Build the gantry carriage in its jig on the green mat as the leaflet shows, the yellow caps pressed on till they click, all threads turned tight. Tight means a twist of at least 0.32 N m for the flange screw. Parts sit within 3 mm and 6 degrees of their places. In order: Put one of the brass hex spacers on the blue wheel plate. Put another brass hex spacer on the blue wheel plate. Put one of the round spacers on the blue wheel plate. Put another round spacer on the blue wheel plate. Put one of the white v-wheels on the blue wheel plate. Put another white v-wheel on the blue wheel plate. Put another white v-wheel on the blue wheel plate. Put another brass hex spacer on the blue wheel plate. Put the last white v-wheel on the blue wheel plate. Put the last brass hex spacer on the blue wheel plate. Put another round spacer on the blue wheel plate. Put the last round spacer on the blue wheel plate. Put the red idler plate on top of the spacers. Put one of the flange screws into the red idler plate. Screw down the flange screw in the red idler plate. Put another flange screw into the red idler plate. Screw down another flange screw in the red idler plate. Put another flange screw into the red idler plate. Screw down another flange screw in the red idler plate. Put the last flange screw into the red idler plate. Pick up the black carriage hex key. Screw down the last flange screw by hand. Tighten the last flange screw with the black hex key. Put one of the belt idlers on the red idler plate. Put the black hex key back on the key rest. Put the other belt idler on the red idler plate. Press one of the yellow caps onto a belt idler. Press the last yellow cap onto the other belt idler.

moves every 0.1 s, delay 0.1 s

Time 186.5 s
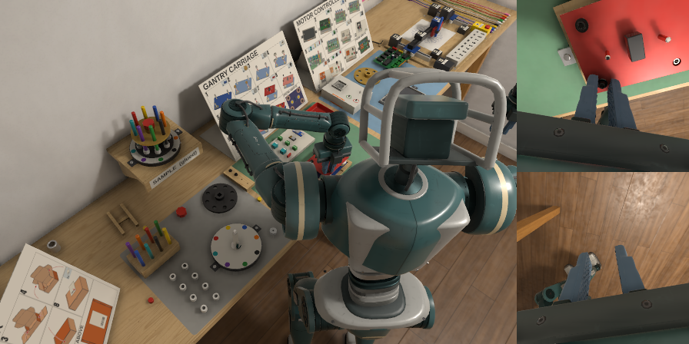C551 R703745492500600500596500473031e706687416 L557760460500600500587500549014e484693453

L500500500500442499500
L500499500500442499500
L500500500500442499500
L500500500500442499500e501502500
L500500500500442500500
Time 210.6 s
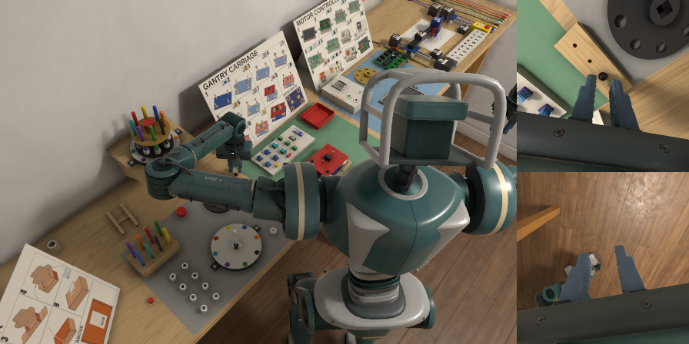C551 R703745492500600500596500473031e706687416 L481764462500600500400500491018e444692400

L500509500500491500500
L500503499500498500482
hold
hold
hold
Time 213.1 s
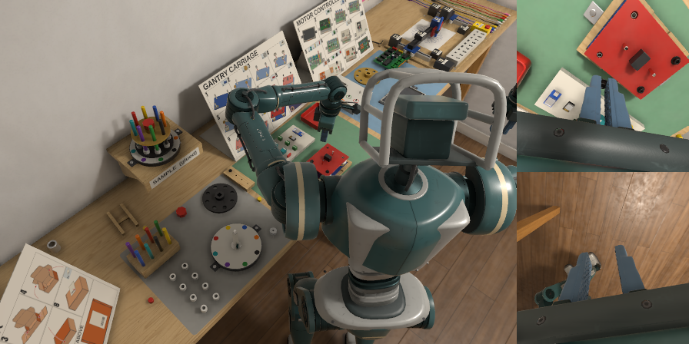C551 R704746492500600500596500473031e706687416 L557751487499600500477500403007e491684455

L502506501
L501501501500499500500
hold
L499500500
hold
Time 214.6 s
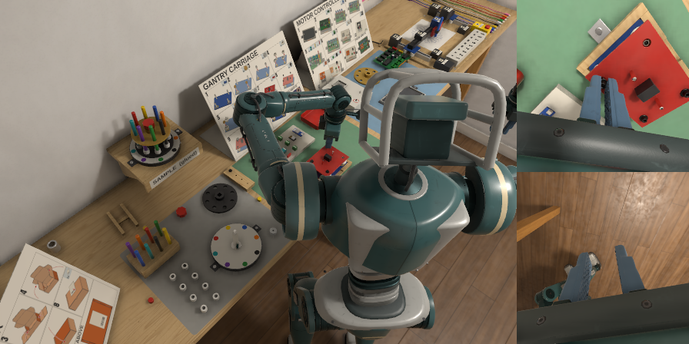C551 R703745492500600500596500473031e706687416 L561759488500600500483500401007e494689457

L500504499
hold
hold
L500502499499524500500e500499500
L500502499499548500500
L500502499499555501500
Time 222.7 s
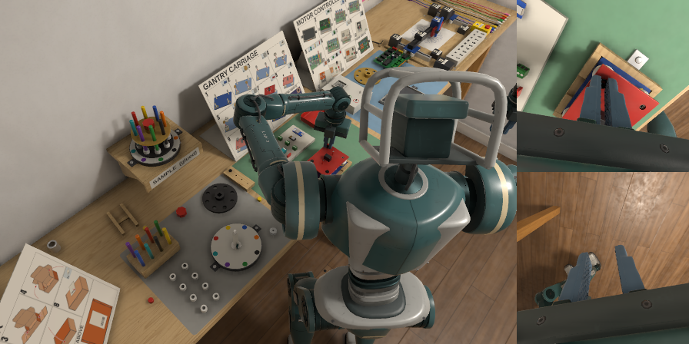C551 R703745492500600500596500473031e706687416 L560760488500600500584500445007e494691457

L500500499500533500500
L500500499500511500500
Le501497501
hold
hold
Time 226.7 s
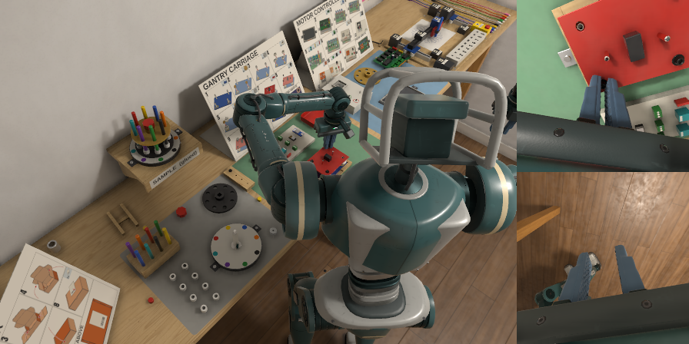C551 R703745492500600500596500473031e706687416 L560760487500600500400500496007e494690457

L501501500499558501500e500501500
Re500501501 L501500500499558501500
L501500500499558501500
L501500500499558500500e500500500
L501501500499558500500
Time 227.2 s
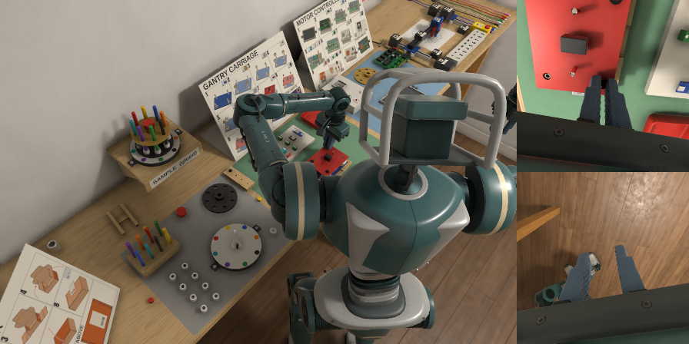C551 R703745492500600500596500473031e706687416 L560760488499600500451500587007e494690457

L501501500500558500500
Re500501500 L501501500500558500500e500499500
L501501499499558501500
L501500499500558501500
L501501499499558500500
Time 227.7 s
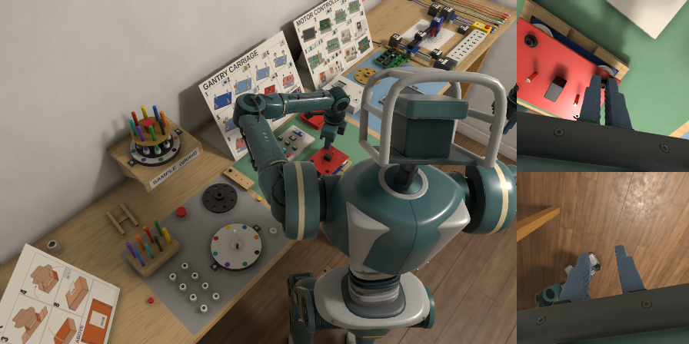C551 R703745492500600500596500473031e706687416 L560760488500600500547500588007e494690457

L501501499499558500500e501501501
L501500499499558501500
L501500499499558501500
L501500499499558501500e500500501
L501500499500557500500
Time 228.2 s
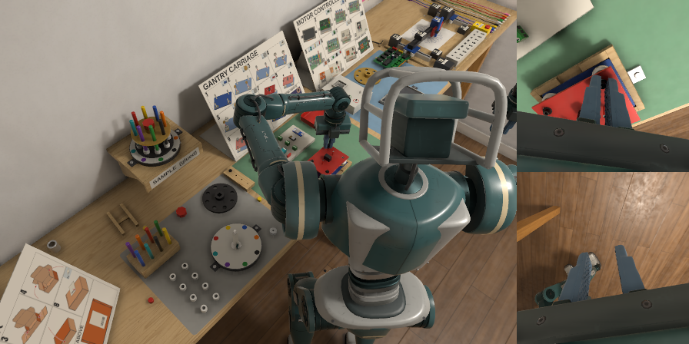C551 R703745492500600500596500473031e706687416 L560760488500600500600500497007e494691457

L501500499500557500500
L500500499499550501510e500499501
L500500499499509500507
L500500500500465499500
L500500500501446499500e500499501
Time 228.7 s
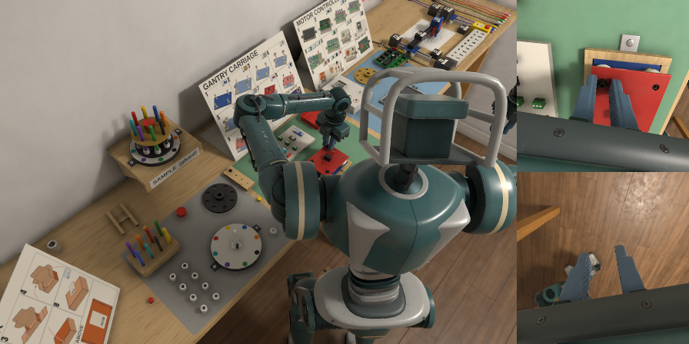C551 R703745492500600500596500473031e706687416 L561760487500600500575500434014e494691457

L500500500501442500500
L500500500500442500500e501499501
L500501500500442499500
L500500500501442499500e499499500
L500500500501443499500
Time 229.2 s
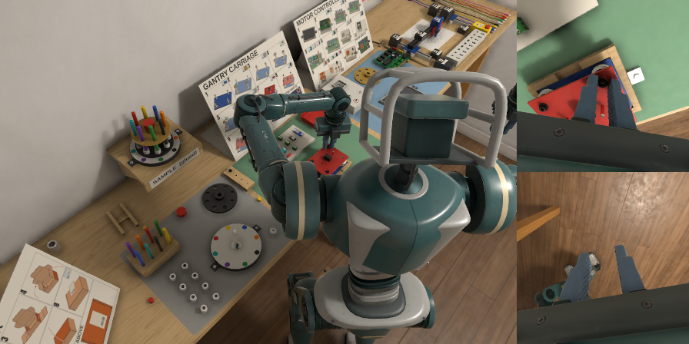C551 R703745492500600500596500473031e706687416 L561761487500600500596500527014e494691457

Re500501500 L500500500500442499500e501498500
L500500500500442499500
L500499501500442500500
L500500500500442499500e501498500
L500500500501442499500
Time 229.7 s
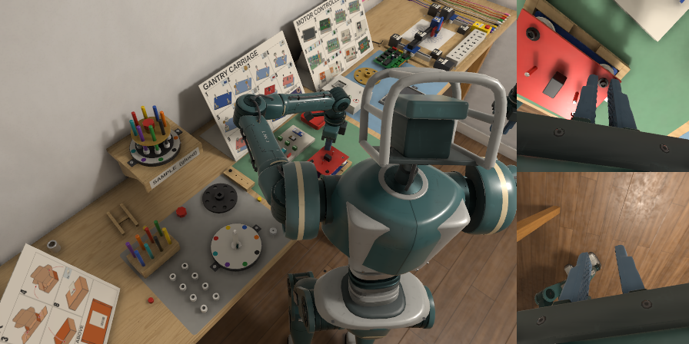C551 R703745492500600500596500473031e706687416 L561761488500600500508500600014e494690457

L500500500500442499500
Re500501500 L500501500500443499500e500499500
L499500500500443500500
L500500499500442500500
Re500501500 L500500500501442499500e500499500
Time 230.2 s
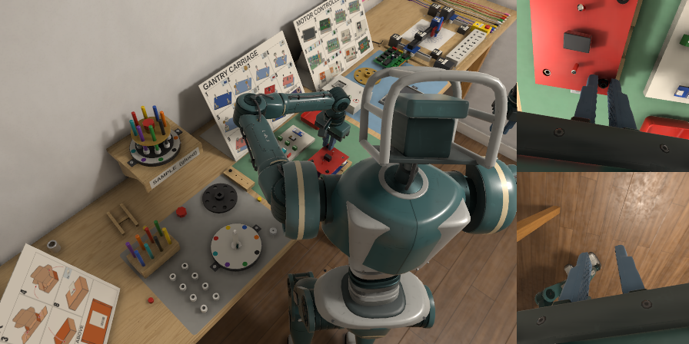C551 R703745492500600500596500473031e706687416 L561761488500600500421500562014e494690457

L500500500501442499500
Re500501500 L500500500500442499500e500498500
L500500500500442499500
L500500500500442499500
L500500500501443499500e500499500
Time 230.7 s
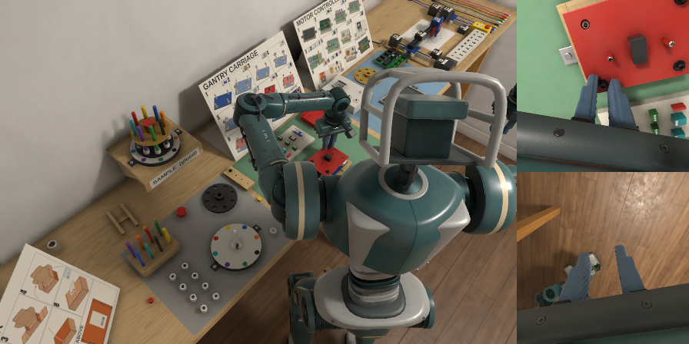C551 R703745492500600500596500473031e706687416 L561761488500600500415500447014e494690457

L500500500501442500500
L500500500500442499500e501496500
L500500500500446499500
L500499500500467500500
L500499500500489500500
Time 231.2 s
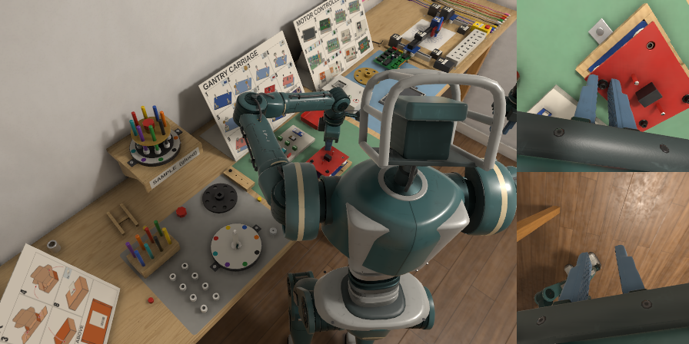C551 R703746492500600500596500473031e706688416 L560761488500600500496500400014e495689457

hold
hold
L500500500500525500486
L500500500500550500500
L500500500500557501500e500500500
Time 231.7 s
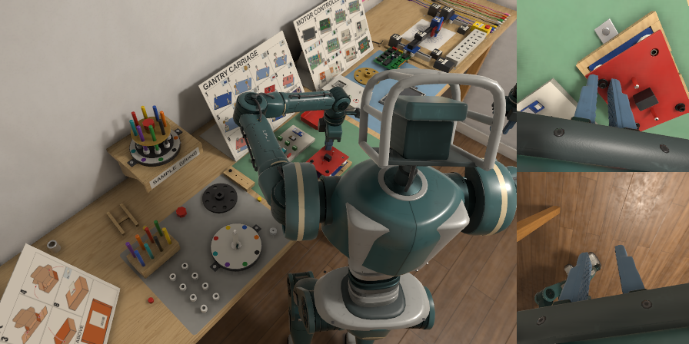C551 R703745492500600500596500473031e706688416 L560761488500600500491500400011e494689457

L500500500500557501500
L500501500499558501500
L500501500499558501500e500501500
L500500500500558501500
L501500500500558501500
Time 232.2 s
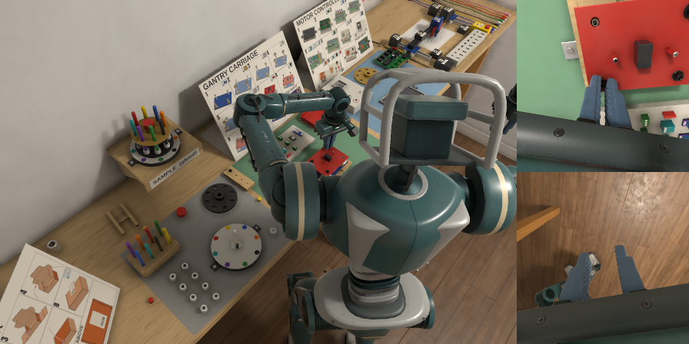C551 R703745492500600500596500473031e706687416 L560761488500600500404500473007e494690457

L501500500499558501500e501499500
L501500500499558501500
L501500500499558501500
L501500500499558500500e500501500
L501500500500558500500
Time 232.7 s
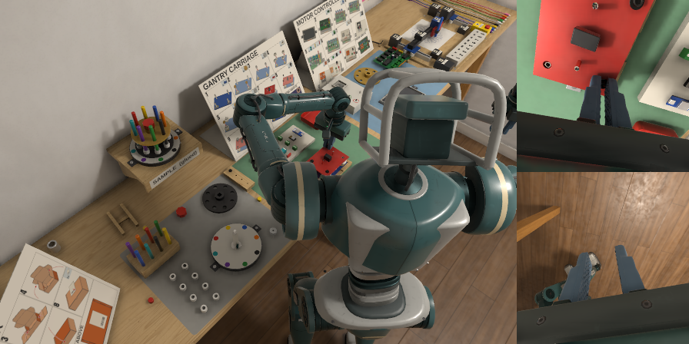C551 R703745492500600500596500473031e706687416 L560761488500600500426500567007e494691457

L501500500500558500500
Re500501500 L501500499500558501500e501499500
L501500499500557501500
L501500499499558501500
L501500499499558501500e501499500
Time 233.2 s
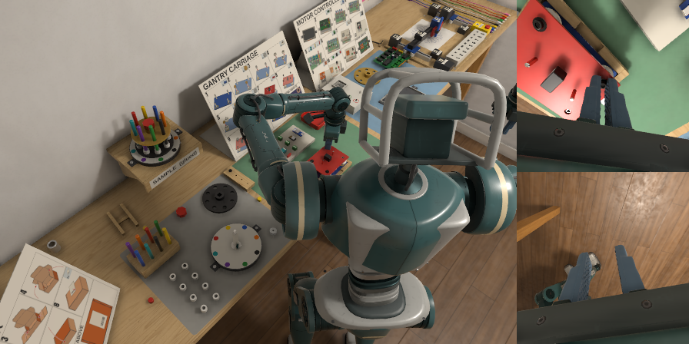C551 R703746492500600500596500473031e706687416 L560761488500600500526500597007e494691457

L501500499499558501500
L501500499499558501500
L501500499499558500500e500501500
L501500499499558500500
L501500499499558501500
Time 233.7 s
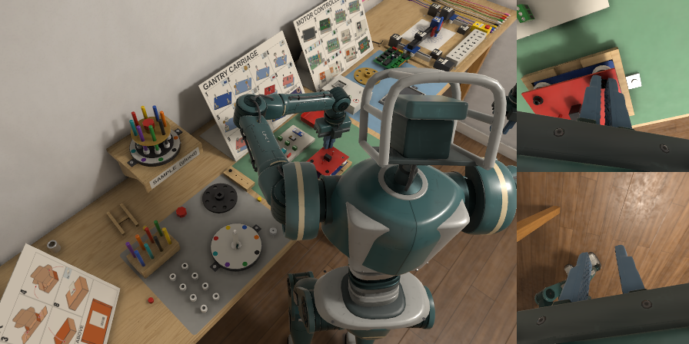C551 R703745492500600500596500473031e706687416 L560761488500600500600500508007e494691457

L501500499499558501500e499500500
L501500499499558500500
L501500499499550500510
L500500499500508500507e500499501
L500500499500465500500
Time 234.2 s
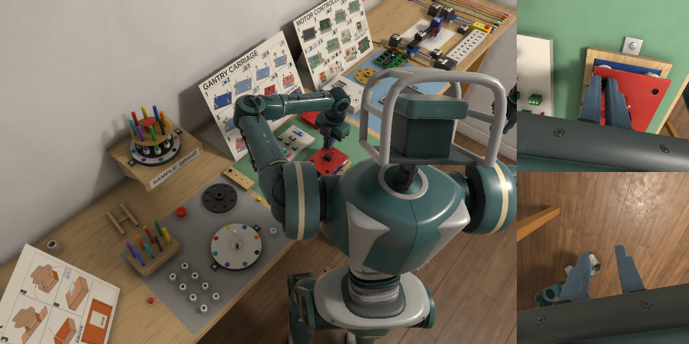C551 R703745492500600500596500473031e706687416 L561761488500600500564500424013e494691457

L500500500500446499500e499500500
L500501501501442499500
L500500501501442499500e500499501
L500500500500442499500
L500500499500442499500e500499501
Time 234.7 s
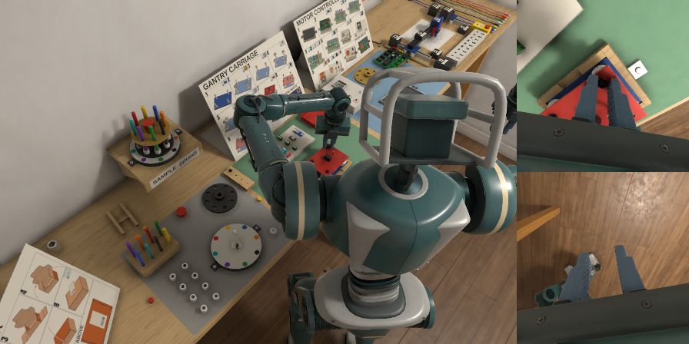C551 R703745492500600500596500473031e706687416 L561761488500600500600500504014e494691457

L500500500500442500500
L500500500500442500500e500498501
L500500500501442499500
Re500501500 L500500500501442499500e500498500
L500500500500442499500
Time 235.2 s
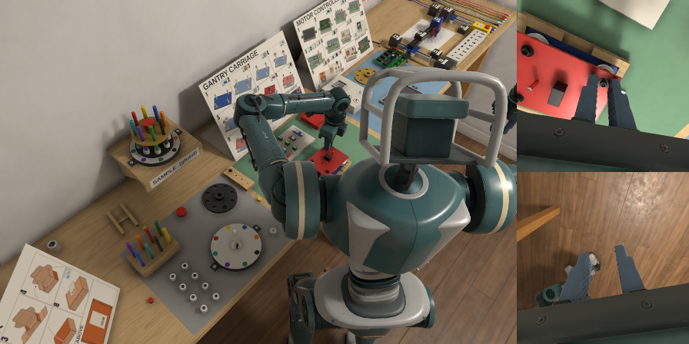C551 R703745492500600500596500473031e706687416 L561761488500600500530500595014e494690457

L500500500500443499500
Re500501500 L499500500500443500500e500498500
L500500500500442500500
L500500500501442499500
L500500500501442499500e500499500
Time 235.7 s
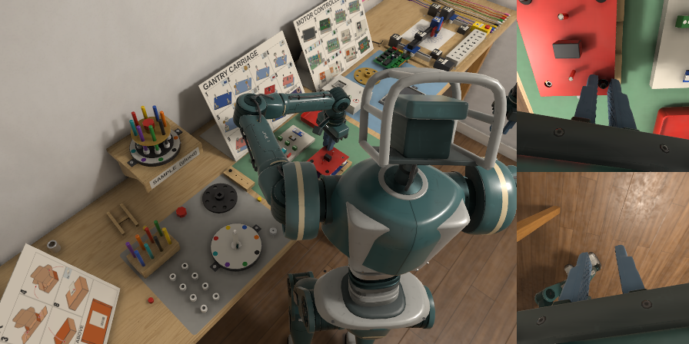C551 R703745492500600500596500473031e706687416 L561761488500600500436500577014e494690457

L500500500500442499500
L500500500500442499500e501498500
L500500500500442499500
L500500500501443499500
L500500500501442499500e500499500
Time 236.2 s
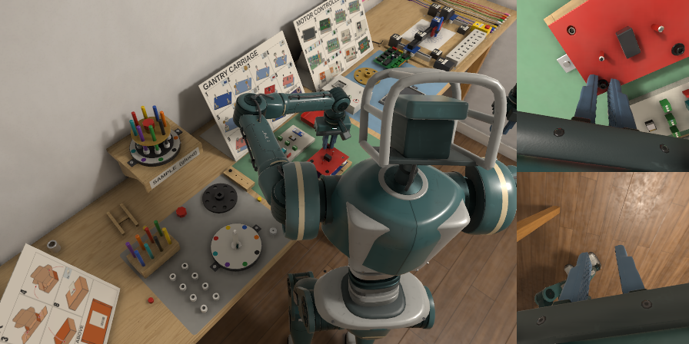C551 R703746492500600500596500473031e706687416 L561761488500600500403500478014e494690457

L500500500500442499500
L500500500500442499500e501496500
L500500500500442500500
L500499500500451500486
L500499500500492500500
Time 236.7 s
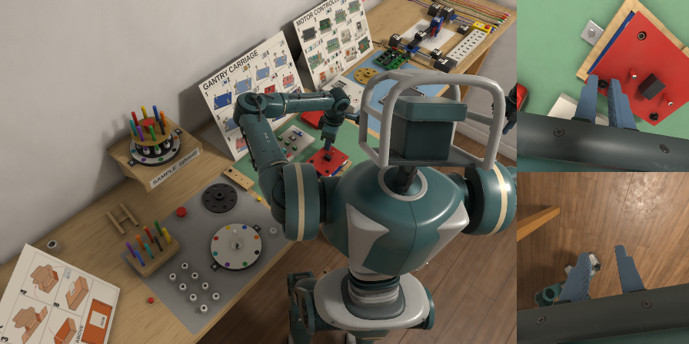C551 R703745492500600500596500473031e706688416 L561761488500600500486500401014e495689457

L500501500500535500500
L501501500500554500500e500498500
L500501500500558500500
L500501500500558501500
L500501500499558501500
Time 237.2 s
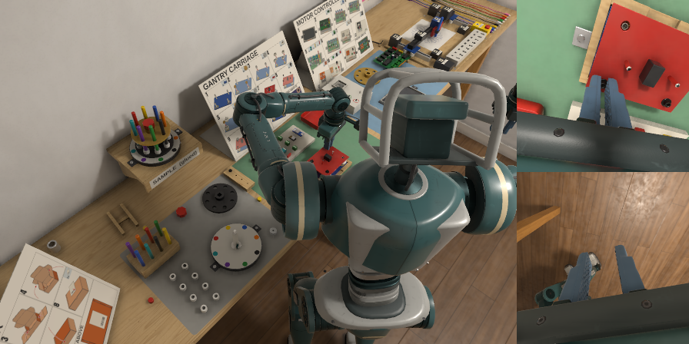C551 R703745492500600500596500473031e706687416 L560761488500600500432501427007e494689457

L501501500499557501500e501499500
L501501500499557501500
L501500500500558501500
L501500500500558500500
L501500500499558500500e500500500
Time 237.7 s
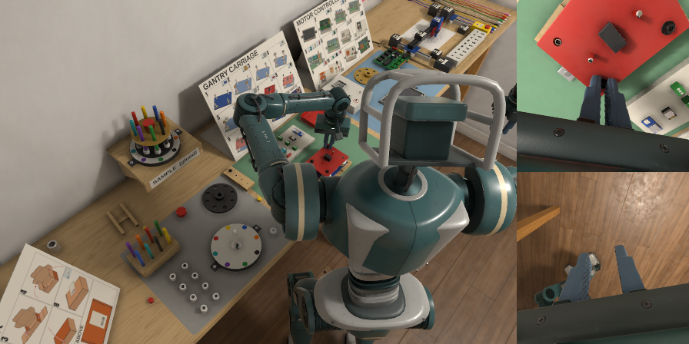C551 R703745492500600500596500473031e706688416 L560761488500600500408500538007e494691457

L501500500499558501500
L501500500500558501500
L501500500500558500500e500500500
L501500499499558500500
L501501499500558501500
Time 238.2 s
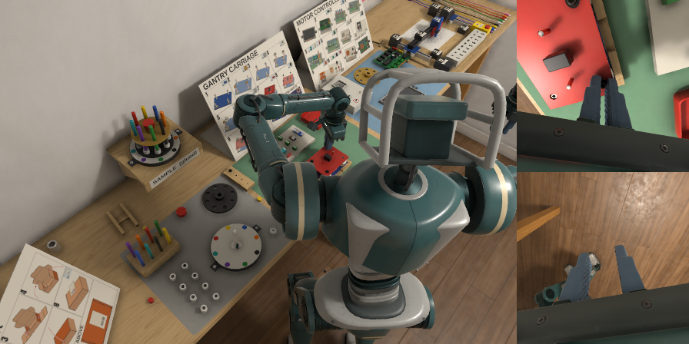C551 R703745492500600500596500473031e706687416 L560761488500600500493500600007e494691457

L501501499500558501500e501499499
L501501499499558501500
L501501499499558501500
L501500499499558500500
L501500499499558500500e499500500
